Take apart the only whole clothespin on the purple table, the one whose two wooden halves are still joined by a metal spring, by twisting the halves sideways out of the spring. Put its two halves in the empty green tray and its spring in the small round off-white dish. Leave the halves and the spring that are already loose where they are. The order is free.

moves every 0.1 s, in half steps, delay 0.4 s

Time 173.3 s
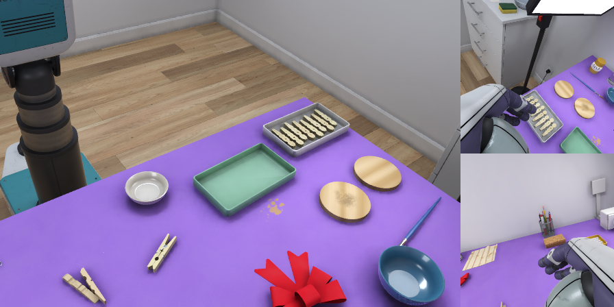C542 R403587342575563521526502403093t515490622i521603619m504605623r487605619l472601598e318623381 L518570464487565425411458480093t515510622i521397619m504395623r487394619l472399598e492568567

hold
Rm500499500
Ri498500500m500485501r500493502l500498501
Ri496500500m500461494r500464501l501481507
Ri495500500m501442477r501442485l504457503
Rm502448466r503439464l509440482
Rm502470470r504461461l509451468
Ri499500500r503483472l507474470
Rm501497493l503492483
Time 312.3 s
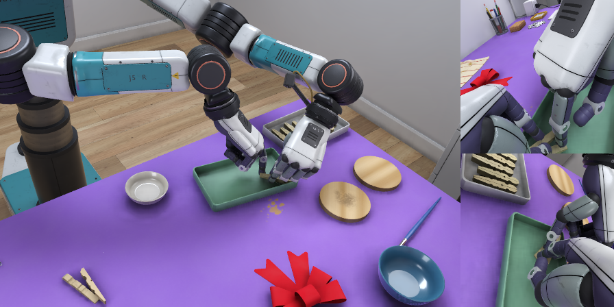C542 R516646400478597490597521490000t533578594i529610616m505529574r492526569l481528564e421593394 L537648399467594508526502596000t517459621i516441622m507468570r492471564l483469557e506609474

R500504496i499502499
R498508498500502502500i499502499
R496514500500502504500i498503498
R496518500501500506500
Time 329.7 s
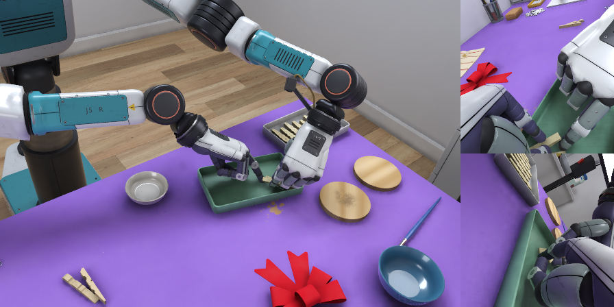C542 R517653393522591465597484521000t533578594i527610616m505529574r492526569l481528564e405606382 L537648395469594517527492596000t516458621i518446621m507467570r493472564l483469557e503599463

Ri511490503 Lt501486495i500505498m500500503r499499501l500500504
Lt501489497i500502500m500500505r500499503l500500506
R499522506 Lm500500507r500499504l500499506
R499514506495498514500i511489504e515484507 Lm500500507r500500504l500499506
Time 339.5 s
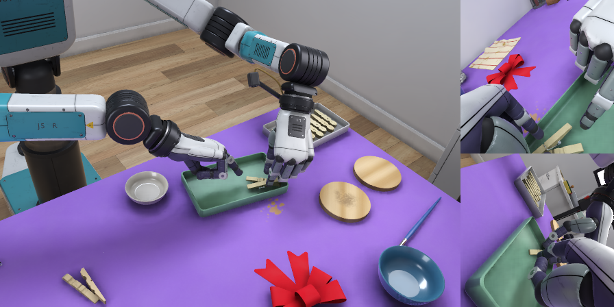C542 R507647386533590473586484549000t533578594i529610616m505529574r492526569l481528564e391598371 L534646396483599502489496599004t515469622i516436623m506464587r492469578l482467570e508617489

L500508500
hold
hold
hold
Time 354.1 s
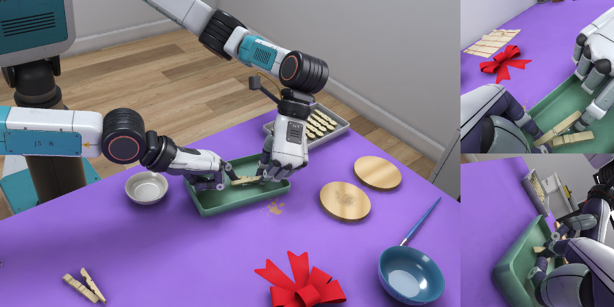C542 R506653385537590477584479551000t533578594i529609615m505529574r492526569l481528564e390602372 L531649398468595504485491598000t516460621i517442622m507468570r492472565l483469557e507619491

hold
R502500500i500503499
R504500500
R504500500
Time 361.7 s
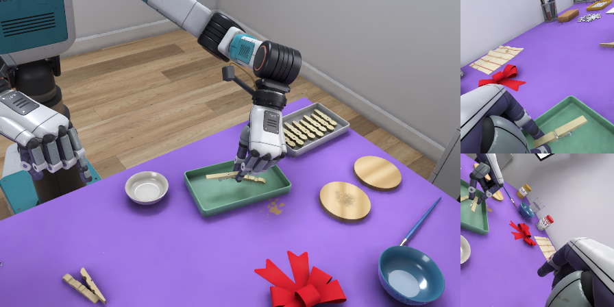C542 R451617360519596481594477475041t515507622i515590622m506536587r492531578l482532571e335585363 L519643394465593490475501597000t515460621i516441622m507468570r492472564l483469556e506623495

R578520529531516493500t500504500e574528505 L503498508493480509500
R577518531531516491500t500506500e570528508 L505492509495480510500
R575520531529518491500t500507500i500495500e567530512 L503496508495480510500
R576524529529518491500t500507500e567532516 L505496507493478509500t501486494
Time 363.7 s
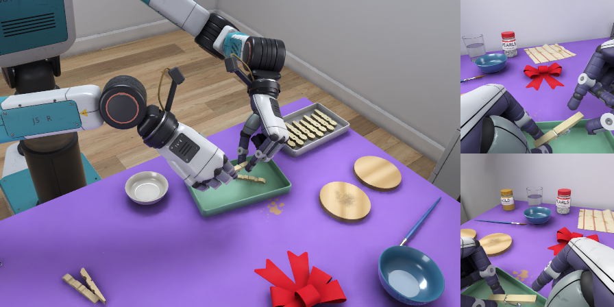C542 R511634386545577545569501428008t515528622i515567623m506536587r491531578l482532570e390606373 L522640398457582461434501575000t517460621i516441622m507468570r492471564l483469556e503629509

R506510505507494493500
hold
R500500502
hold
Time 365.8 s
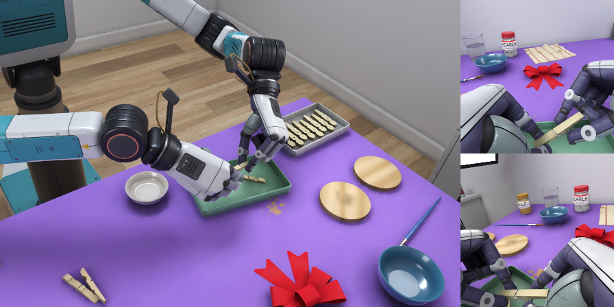C542 R515639389548567556576499435000t515535622i516564622m506536587r491531578l482532570e390613375 L522640398457582461434501575000t516460622i516441622m507468570r492471564l483469556e504629509

Ri499504501
Rt501503499i499506501
R498498502t501508498i500501500m500499497r500500498l501500499
Rt501514496i501491498m500498496r501499496l502499496
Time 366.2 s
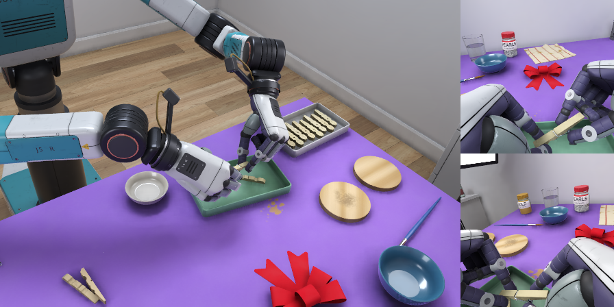C542 R515639389548567556576499435000t515534622i516560622m506536587r491531578l482532570e390613375 L522640398457582461434501575000t516460622i516441622m507468570r492471564l483469556e504629509

Rt501513496i501489498m500498496
Ri501491498m500498496r500499496l502499496
Ri501490498m500498496r500499496l502499496
Rt501512496m500498496r500499496l501499496
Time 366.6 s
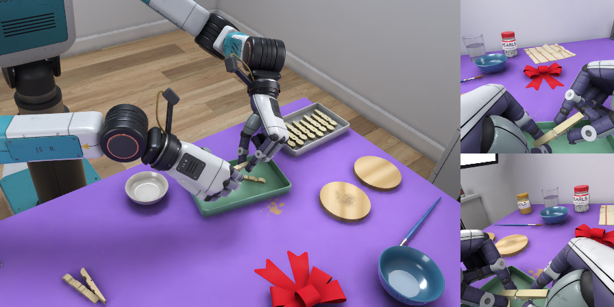C542 R515639389548567556576499435000t515536621i516564622m506536587r491531578l482532570e390613375 L522640398457582461434501575000t516460622i516441622m507468570r492471564l483469556e504629509

Rm500499496r500499496l501500496
Rm501499496r500499496l501500497
R500500500502498498500t502513495m501499496r500499496l501500497 L498500500496500504500
R500500500504498496500m500499496r500499496 L500502500491500507500
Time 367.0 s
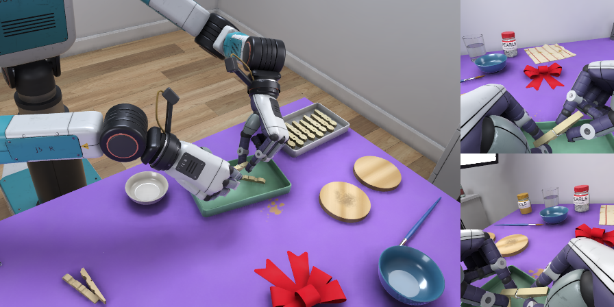C542 R515639389548567556576499435000t515539621i516561622m506534582r492530573l483530565e390613375 L522640398458582461434501575000t516460622i516441622m507468570r492471564l483469556e504629509

R498500500505500494500m500499496r500499496l500501498 L500504500489500509500
R498500502505500494500m500499496r500500496 L500504500489500509500
R500502502505500494500m500499496l500501499 L498502502489502509500
R500502500507500495500m500499496l500501499 L498502502489502509500
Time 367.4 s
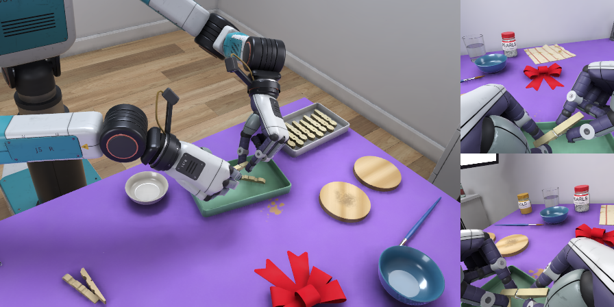C542 R515639389548567557577499436000t515539622i516560622m507533579r492529569l484530560e390613375 L522640397457581460434502575000t516460622i516441622m507468570r492471564l483469556e503630510

R500502500506500497500 L498502500489500509500
R500502500504500496500m500500497r499501498 L498502500489500507500
L500502500493500505500
R500500502502500498500 Lt502483492i503517494
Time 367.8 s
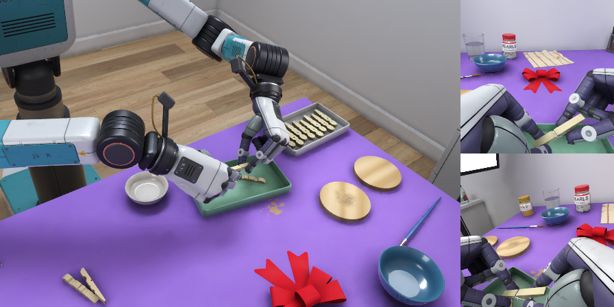C542 R515639389551563559577498436000t515539622i516560622m507532574r492528565l483531558e389615376 L522641397451574454434503575000t515460622i516441622m507468570r492471564l483469556e502632511

Lt503480490i504521493
Lt503476487i504524490
Lt504474486i503528488
Rt504519492i502489497 Lt504471482i499533483
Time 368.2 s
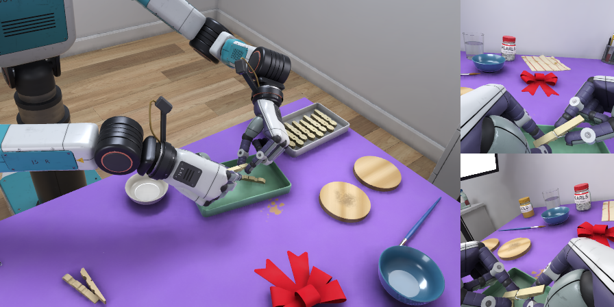C542 R515640389552559561577499436000t515539622i516560622m507532571r492529564l483531556e388616376 L522641397447568449434505575000t515460622i516441622m507468570r492471564l483469556e500634513

R500500498502500498500t504521491i502487496 Lt506471483i503533484
R500500498502500496500 Lt507475487i505527489
R500500498504500496500i502485496 Lt507476487i504526489
R500500498504500496500t503518492
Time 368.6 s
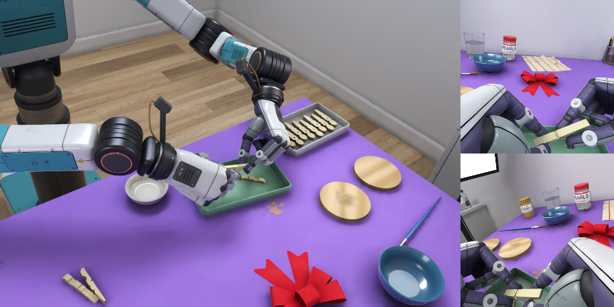C542 R514640389552558562577499436000t514538622i516560622m507532570r492529564l483531556e388617376 L522641397447568449434505575000t515459621i520441622m507468570r492471564l483469556e500634512

R500500500 Lt505484492i503517494l501500500
Lt504484493
Li502518494
Lt504487495i502514496
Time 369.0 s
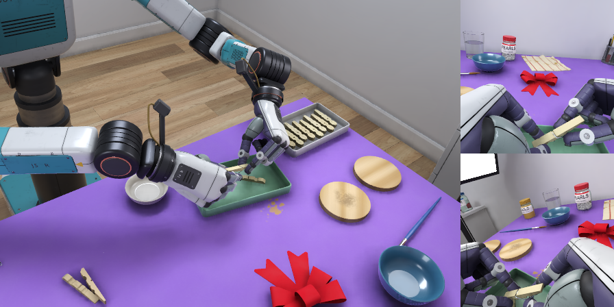C542 R515640389553556563577499436000t515540621i516561622m507532570r492529564l483531556e388618376 L522641397447568449434505575000t515459621i516441622m507468570r492471564l483469556e500634512

Li502514496l500500501
L500498500
L500498498
L502498496500502498500
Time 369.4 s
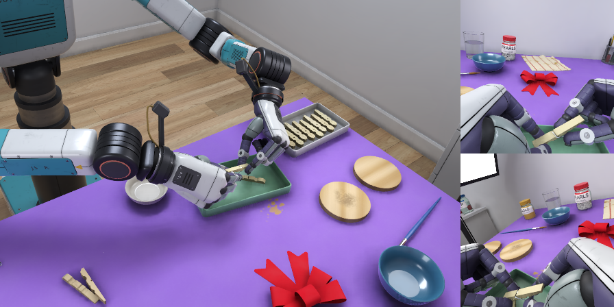C542 R515640389554555564577499436000t515540622i516561622m507532570r492529564l483531556e388618377 L522641397447568449434505575000t515459621i516440622m507468570r492471564l483469556e500634512

L504498496498504498500
L504496496498506498500
hold
hold
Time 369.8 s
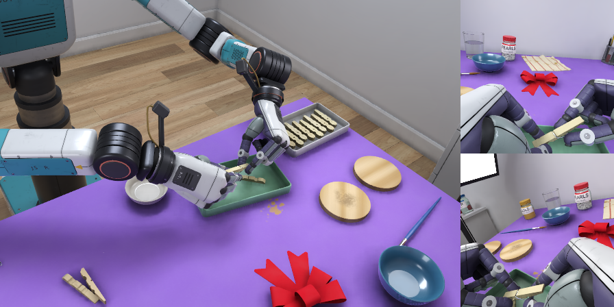C542 R515640389554555564577499436000t515540622i516561622m507532570r492529564l483531556e388618377 L522641397447568449434505575000t516460622i516440622m507468570r492471564l483469556e500634512

hold
R498496502504498496500 L500494500496500504500
R498492502509498493500 L502490500493502507500
R500490500509498489500 L502488500491502509500
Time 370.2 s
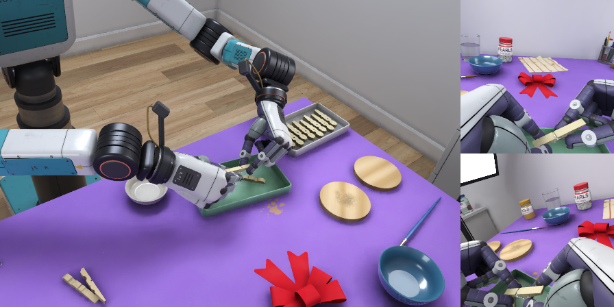C542 R515640389554555564577499436000t515540622i516561622m507532570r492529564l483531556e388618377 L523641396446568451437506577000t516460622i516441622m507468570r492471564l483469556e500634511

R500490500511498487500t503519491e496510504 L500488500489502509500t502486493
R500488500513498487500 L500488500489502511500
R500490500511498489500 L500488500489502511500
R500492500511498489500 L500492500491502509500
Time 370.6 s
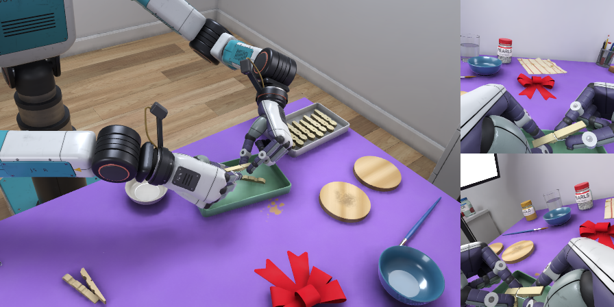C542 R515639389554553565577499437000t516540622i516561622m507532570r492529564l483531556e387619377 L523640396445566449437506577000t517460622i516441622m507468570r492471564l483469556e500634511

R500492502511496491500 L500492500491502507500
R500496502509496493500 L500494498493504505500
R500498500507496495500 L500496498496504504500
R500500502504496498500 L500496498496504502500
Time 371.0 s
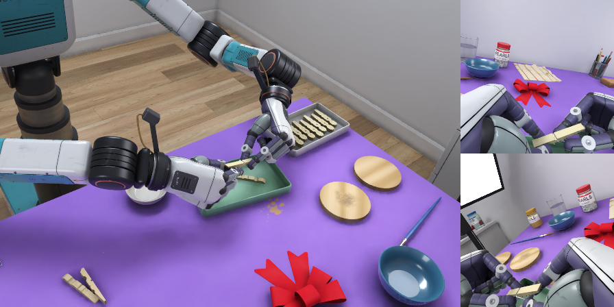C542 R515637389558541571578497437000t516540622i516561622m507532570r492529564l483531556e386622378 L523637396439557445438508578000t517460621i516441622m507468570r492471564l483469556e499636510

R500498504502496500500 L500498498498504500500
R500498502500496502500 L502498498500504498500
R498500502500496502500 L502498496500504498500t502484493i502515495
R498500504500496502500 L502498496498504498500t502481492i503518494
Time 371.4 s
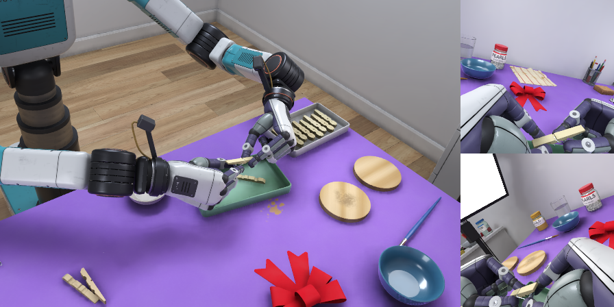C542 R515635389558533574579497439000t516540622i516561622m507532570r492529564l483531556e387626381 L523636396435552444439509579000t516460621i516441622m507468570r492471564l483469556e498637509

R500500504502496502500 Lt502484493i503514495
Lt503480491i503517494
R500500502500498500500 L502498500500500500500t503477488i503521492
R498500502 Lt504474486i504524490
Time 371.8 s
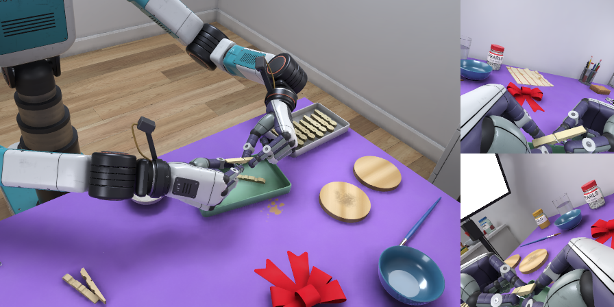C542 R515635389556532576581498441000t517540622i516561622m507532570r492529564l483531556e388626381 L523636395434551445441510580000t516460621i516441622m507468570r492471564l483469556e498636507

Lt504471484i503528487
Rt500515495i502486495 L498500500t505480491i500521492
Lt506487495i501513496l501500500
Rt501516494i503485495 Li502512496
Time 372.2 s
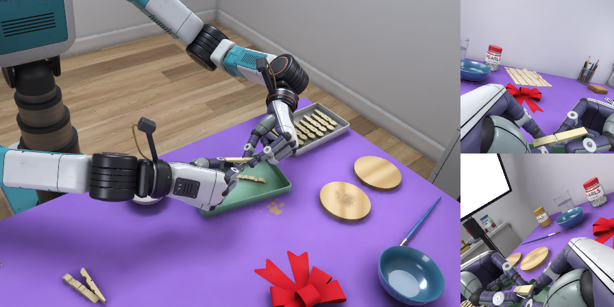C542 R515635389554532578582499443000t517540622i516561622m507532570r492529564l483531556e388626382 L524636395433551446443511581000t516461621i517442621m507468570r492471564l483469556e498636507

Rt501516493m500500499 Li502513496
R498500498t500511495i502489496m500500502r500500501l501499503 Ll500500501
R496502496t499497499i499499500m500501507r500501505l500500505
R495504493t499486501i498509502m500502510r500501506l500501512
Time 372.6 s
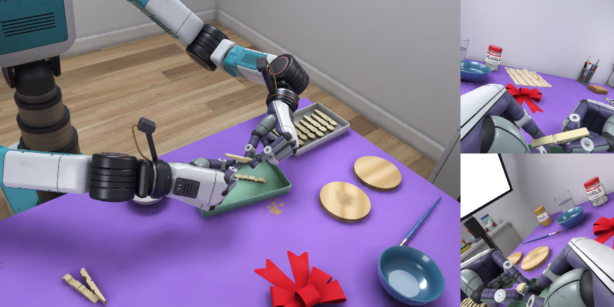C542 R514635389554532578582499443000t517546620i517556621m507533570r492529564l483531556e388626382 L524636395433551446443511581000t515460621i516441622m507468570r492471564l483469556e498636506

R495504493t499484501i498512502m500503513r499502511l500500507 Lt501487494l501500501
Rt499487501l500500504
Ri498504500m500502507l500501502
Rr500501502l500501505
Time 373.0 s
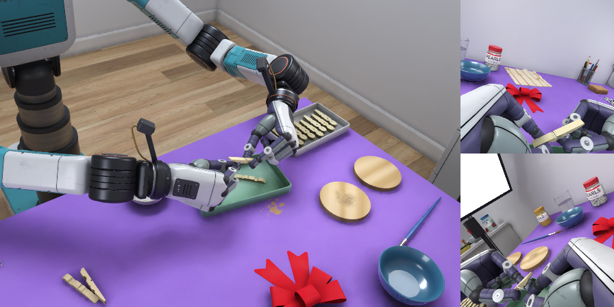C542 R514636389554532578582499443000t517545621i518555621m507533572r492529566l483531558e388627382 L524636395433551446443511581000t517460621i516441622m507468570r492471564l483469556e498636506

hold
Rl500501502
R498494500493506505500l500501502 L498500502504496504500
R494492499487514513500 L496502504509490509500
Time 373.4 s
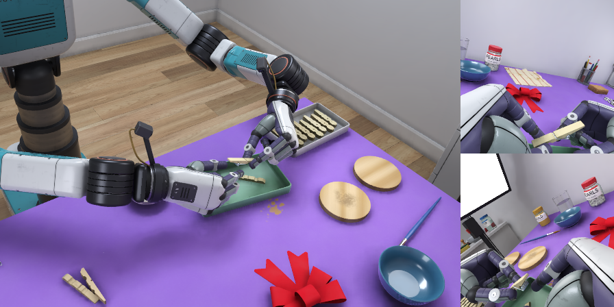C542 R514636388554532578582499443007t515529622i516566623m507536585r491531577l482531566e388627382 L524636395433551446443511581000t517460621i516441622m507468570r492471564l483469556e498636506

R492488499484516517500e480436456 L493502505511488509500
R492490501484516517500l500500501 L494504503513486509500
R494490501484516517500 L496506504513486511500e509490517
R494490501484518517500 L493504505511488511500
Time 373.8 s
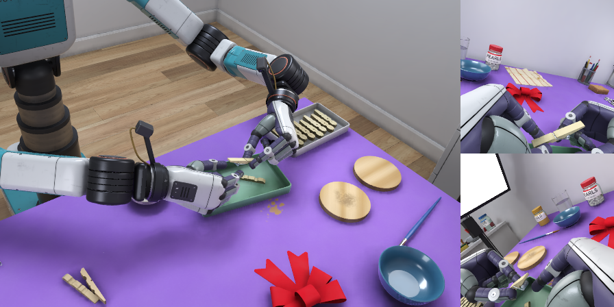C542 R514636388555535576581499442008t515529622i515566622m507537587r491532578l482532569e387626381 L524636395433551446442509581000t517460621i516441622m507468570r492471564l483469556e498636507

R496488500484518517500 L493502505511488509500
R496488500484518517500 L494504503513486509500
R496492500489512511500 L496502502509490507500t500487495i502514496
L498500502
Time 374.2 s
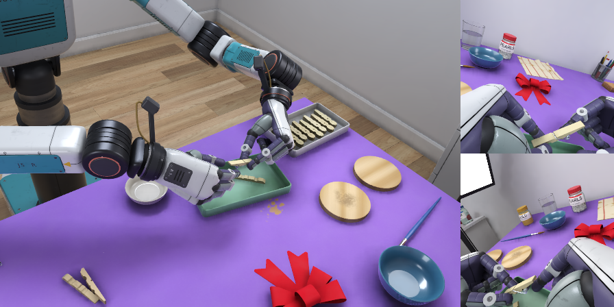C542 R512635387558550564574501432008t515529622i515566622m507537587r491532579l482532570e384614373 L522637396435551444433497575000t517460621i516441622m507468570r492471564l483469556e499635510

hold
hold
R504498500499494506500i500504500 Lt502485493i502512496
R508500499499490512500t500502500i500501500
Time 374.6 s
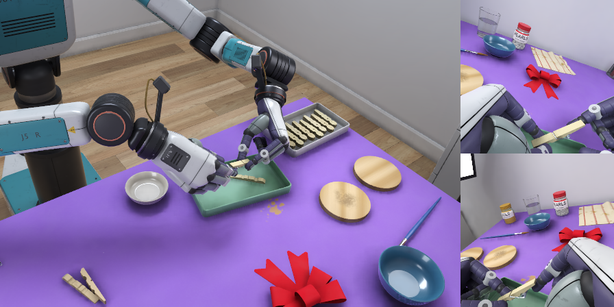C542 R511633387559563551565501424008t515529622i515566622m507537587r491532579l482532570e385612373 L521638396436551442428486568000t516460621i516441622m507468570r492471564l483469556e500634512

R510502499499488514500
R510502499501488516500t500502500i500500501 Lt502487495i502514496
R510500503501488512500e524470502
R507498507499492508500i500499500e520478504
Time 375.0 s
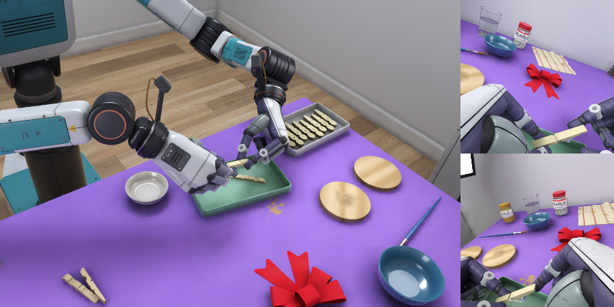C542 R511634387557564552566502425008t515529622i515567622m507537587r491532579l482532570e386611373 L521638396436551443428486568000t515461622i516442622m507468570r492471564l483469556e500634513

R507498509497494508500i500499500
R507500511499494508500t500506498i501493499m500499498r500499498l501500499 Lt503485493i502512496
R506500505t499500500i499500500m500499500r500499499l500500501
Rt500499501i500498500l500500501
